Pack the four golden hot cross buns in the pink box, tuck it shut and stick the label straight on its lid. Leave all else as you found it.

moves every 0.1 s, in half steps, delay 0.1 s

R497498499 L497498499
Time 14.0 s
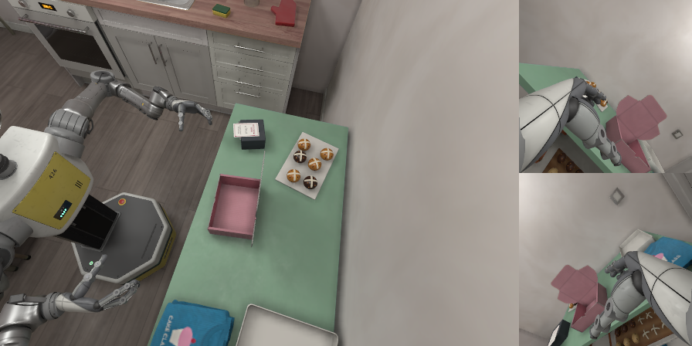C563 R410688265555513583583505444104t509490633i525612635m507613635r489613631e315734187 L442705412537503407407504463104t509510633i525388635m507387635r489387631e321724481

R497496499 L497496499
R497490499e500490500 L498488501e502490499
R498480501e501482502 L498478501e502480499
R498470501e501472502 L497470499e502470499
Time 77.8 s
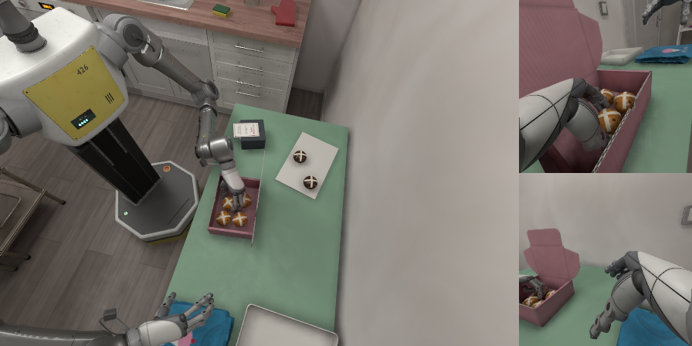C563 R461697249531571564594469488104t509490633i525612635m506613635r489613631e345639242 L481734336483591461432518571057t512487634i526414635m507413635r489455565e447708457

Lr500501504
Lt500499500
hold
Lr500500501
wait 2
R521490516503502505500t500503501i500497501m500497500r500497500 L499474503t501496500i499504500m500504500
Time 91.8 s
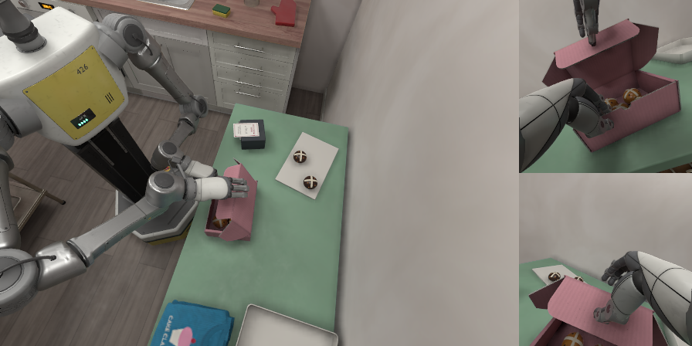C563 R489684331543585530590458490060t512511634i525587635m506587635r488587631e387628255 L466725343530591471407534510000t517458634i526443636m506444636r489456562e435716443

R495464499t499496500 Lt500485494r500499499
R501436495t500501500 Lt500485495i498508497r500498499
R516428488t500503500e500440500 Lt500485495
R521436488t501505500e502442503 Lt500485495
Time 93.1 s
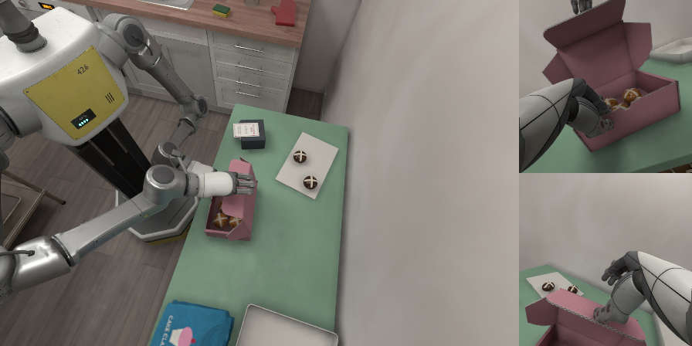C563 R493668327543585530590458490056t513515634i525587635m506587635r488587631e387615255 L466725343530591471407534510000t517458634i526443635m506445635r489453560e435716443

R495498471503492498500 L498494501t500501500i500499500m500499500
R495498455508488498500 L495474503
R493498444510486497500 L492452507499502498500i500499500m500499500
R491498433510486497500 L497440523496504498500t500501500i500499500e517492509
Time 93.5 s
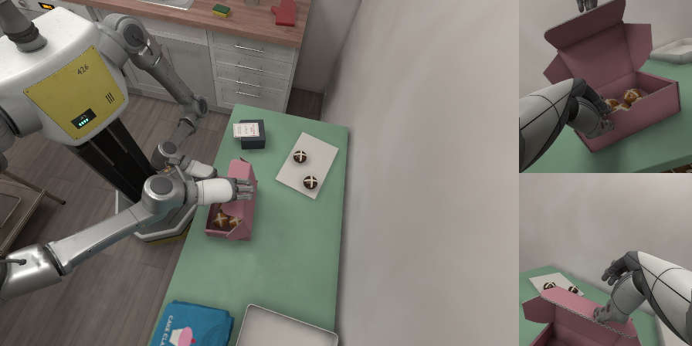C563 R493668323542584533590457493056t513515634i525587635m506587635r488587631e381618252 L466724343530591471407534510002t517460634i526442636m506443636r489453560e435716443

R490496432510484497500 L505440545493508500500t500503500i500497500m500497500e524486542
R492496431510482497500 L517454573488514500500t499507500i500492500m500491500r500502504e525480594
R493500432510482497500 L525470592485518497500t498509500i500490500m500488500r500503507e519468637
R497506435511484496500 L529476601484520496500t498511500i500488500m500487500r500503507e514452660
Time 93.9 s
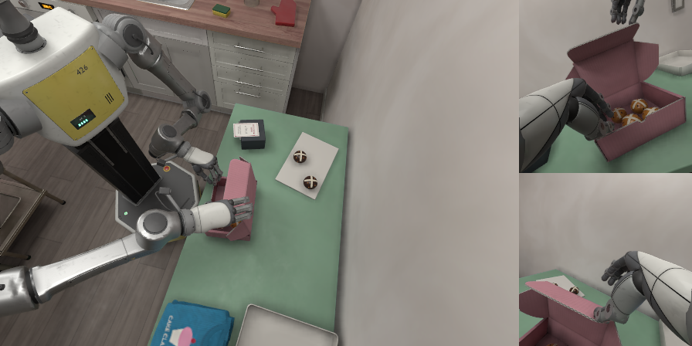C563 R491667308539580545590456501056t513515634i525587635m506587635r488587631e371624247 L467712351529589465407535514009t516463634i526438636m506439636r489454561e439714452

R498512437511484496500 L529476601484520496500t498511500i500489500m501488500r500501506e507434667
R502520439511482496500 L531474598484520496500t498511500i500489500m501489500r500500504e499414667
R505526441511482496500 L538472589482520497500t498511500i500489500m501489500e494398658
R509536448510484497500 L552466574482524497500t498510500i500490500m500490500
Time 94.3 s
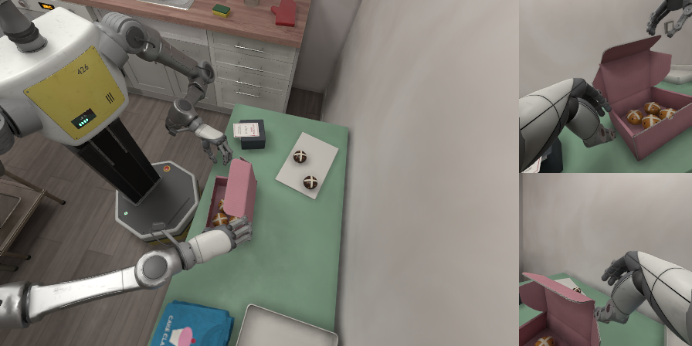C563 R491669296536576554588453508056t513515634i525587635m506587635r488587631e367632246 L472707369526584453411539522034t514475634i526425636m506425636r489457569e440700486

R511540452510484497500 L567460556479526496500t499506500r500500501
R513544458510484497500 L580454526479524496500t500501500
R513546462510484497500 L586454501482522497500
R514544476510484497500 L587454482482520497500t500499500e543466494
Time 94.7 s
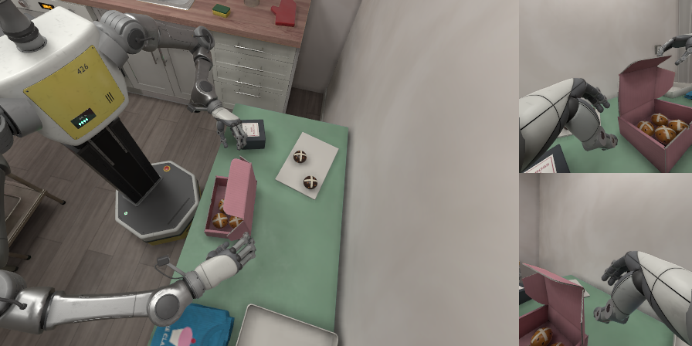C563 R493678284529570565585450516056t513515634i525587635m506587635r488587631e373641250 L486698382517575436417546532056t513486634i526414636m507413636r489456571e441679509

R512540493510484497500 L582458474482520497500
R508528518510486497500 L562466459484518496500
R505516536508486498500 L539476447484516496500
R502512543506488499500 L515488438486516496500
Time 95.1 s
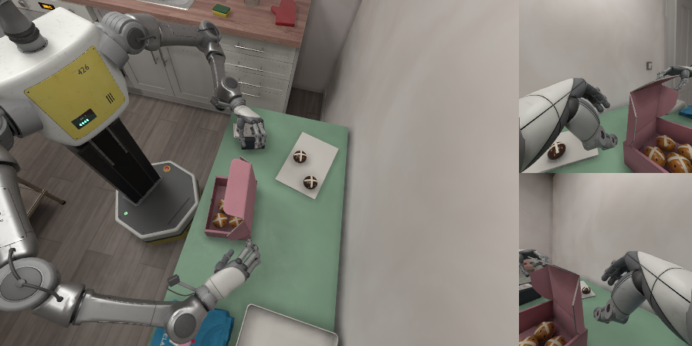C563 R496686282523564573581446522056t513515634i525587635m506587635r488587631e383649256 L502690377508567426423551538056t513485634i526413636m507413636r489456571e449674506

R501508541505490497500 L498496437489512497500
R498506536503494498500 L489500444494506497500
R494500534 L486500455497502499500
R496498537 L487498461
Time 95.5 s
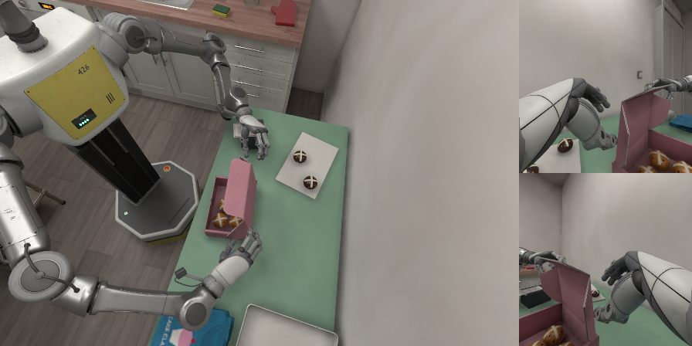C563 R497689291518561577579444526056t513515634i525587635m506587635r488587631e387652259 L504688364503561421428556541056t513485634i526413636m507413636r489456571e454681496

R498498540 L491498464
R500498539 L493498467
R498498533 L493500472
R495500528 L490498475
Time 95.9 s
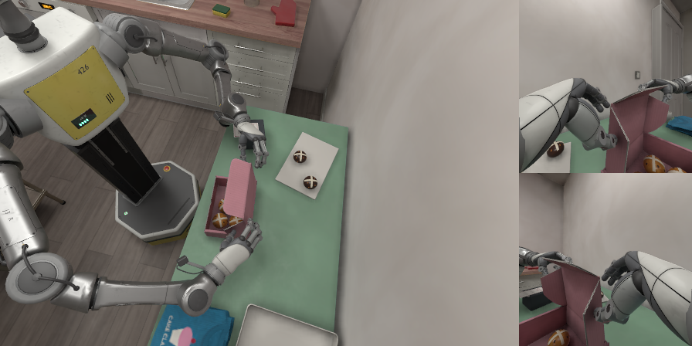C563 R497688299518561577579444526057t513514634i525587635m506587635r488587631e386653259 L502688356502561421428556541056t513486634i526413636m507413636r489456571e457684490

R492500526 L488500479e510506478
R489500520 L486498483e506506483
R488498516t500502500 L486500487e504506486
hold
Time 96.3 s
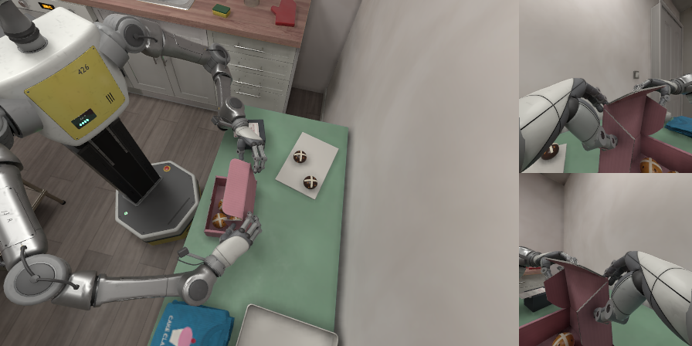C563 R496689304518561577579444526057t513514634i525587635m506587635r488587631e384653258 L501689352502561421428556541057t512486634i526413636m507413636r489456571e459685486

Lt500498500
L497498499
Rt500503500 Lt501497500
R493500504 L493498500
R481506507 L479504503500498500500
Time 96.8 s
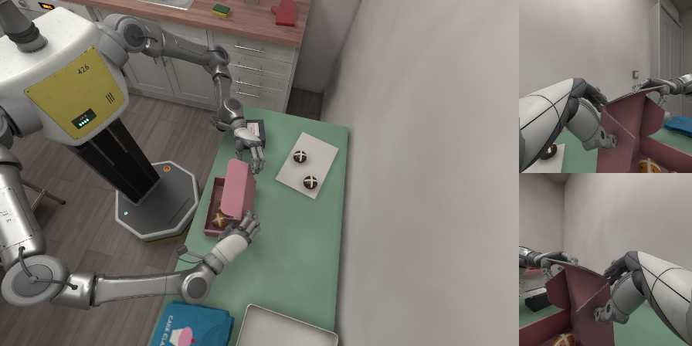C563 R495689305518561577579444526057t513514634i525587635m506587635r488587631e384653258 L500689351502561421428556541057t513486634i526413636m507413636r489456571e459685486

R467514507503498501500 L465512504t501497499
R460522507t500502500 L461520504
R464526505 L463524503497498499500
R466530506 L467530503
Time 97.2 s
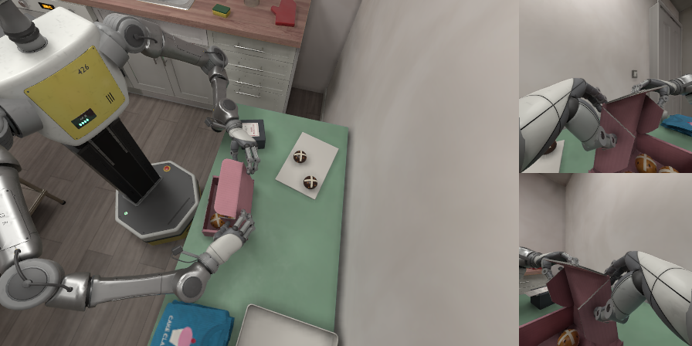C563 R490692306517561578579444526055t513516634i525587635m506587635r488587631e379655256 L494691352503561421428556541054t513483633i526413636m507413636r489456571e455688486

R468530505 L466532501t500500501
R468532505 L469534502t500501501
R470532504 L470534504
R473536502t500499500i500498500 L475536505t500501500
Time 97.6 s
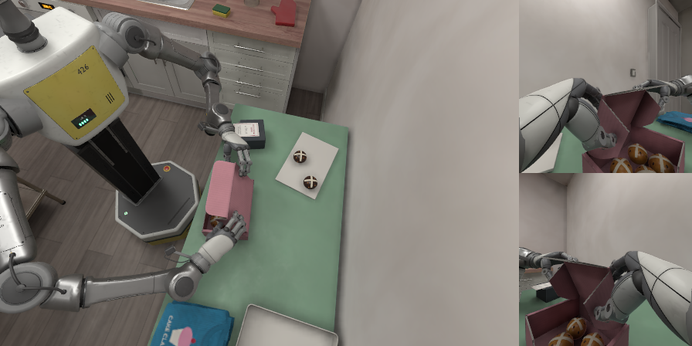C563 R484698306517561578579444526055t513516634i525588635m506587635r488587631e374659255 L488698352504560420427556539054t513483634i526413636m507413636r489456571e447696486

R478536499 L478538506t500501500
R483536498i499497500 L484536505t500501500
R488526495498502501500 L490532506t500501500
R490492487494508501500i499497500 L495520507
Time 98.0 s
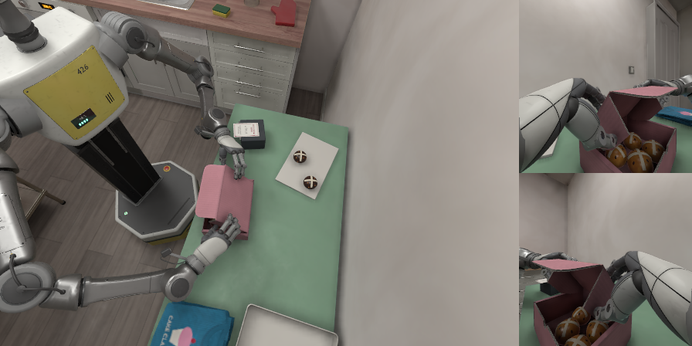C563 R479706306517560578579444526056t513516634i525588635m506587635r488587631e371663255 L484706353503560420427556540055t513485634i526413636m507413636r489456571e438702486

R489452476490514503500 L498504508
R480422473488520503500 L499498510m500501499
R466412481486526504500i501501500 L497498511
R451412499482530506500 Li499503499
